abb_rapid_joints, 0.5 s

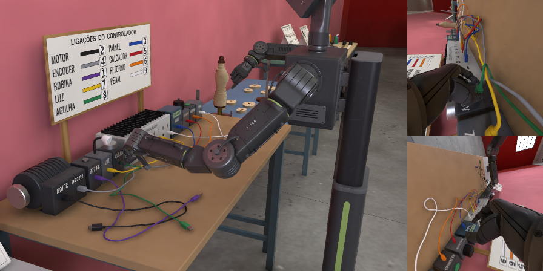R joints 118 95 -117 109 126 -57 -104, 449 -368 224, 58 5 -81, -9 100 0, 14, tips 12 21 104, 13 58 105, 6 36 62, -8 34 55, -18 33 50. L joints 34 36 -26 72 84 -51 -107, 643 253 48, 69 -1 -72, -4 100 -5, 2, tips 12 -29 104, 20 -50 105, 5 -38 52, -9 -36 47, -18 -35 42. Torso joints 761. Base. Camera -142 1467 652, 35 -88 -33, -93 -38 2
T_ROB_R: MoveAbsJ [118.1,94.8,-117.3,109.0,125.8,-57.3,-103.7], vmax, fine, tool0;
T_ROB_R: g_MoveTo 13.7;
T_ROB_R: Set_thumb [12.5,20.7,104.4];
T_ROB_R: Set_index [12.7,57.7,105.4];
T_ROB_R: Set_middle [5.7,36.3,61.7];
T_ROB_R: Set_ring [-8.3,33.6,55.5];
T_ROB_R: Set_little [-18.1,33.0,50.0];
T_ROB_L: MoveAbsJ [33.5,35.8,-25.8,72.2,83.9,-50.8,-106.8], vmax, fine, tool0;
T_ROB_L: g_MoveTo 2.0;
T_ROB_L: Set_thumb [11.5,-29.0,104.1];
T_ROB_L: Set_index [19.9,-49.8,104.9];
T_ROB_L: Set_middle [5.4,-37.5,52.3];
T_ROB_L: Set_ring [-8.9,-36.3,46.5];
T_ROB_L: Set_little [-18.3,-35.1,42.3];
Set_torso [761.3];
Set_base [0.0,0.0,0.0];

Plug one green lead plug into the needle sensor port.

T_ROB_R: MoveAbsJ [118.1,94.7,-117.3,108.9,125.9,-57.2,-103.8], vmax, fine, tool0;
T_ROB_R: g_MoveTo 14.2;
T_ROB_R: Set_thumb [12.6,20.7,104.4];
T_ROB_R: Set_index [12.5,56.9,105.3];
T_ROB_R: Set_middle [5.7,36.4,61.9];
T_ROB_R: Set_ring [-8.3,33.5,55.5];
T_ROB_R: Set_little [-17.6,33.2,49.5];
T_ROB_L: MoveAbsJ [35.2,35.0,-26.0,70.1,85.1,-52.8,-109.2], vmax, fine, tool0;
T_ROB_L: g_MoveTo 0.0;
T_ROB_L: Set_thumb [20.4,-59.9,88.2];
T_ROB_L: Set_index [19.7,-20.9,87.9];
T_ROB_L: Set_middle [5.4,-37.6,52.3];
T_ROB_L: Set_ring [-8.3,-35.8,47.0];
T_ROB_L: Set_little [-18.3,-35.1,43.3];
Set_base [0.0,0.2,0.0];
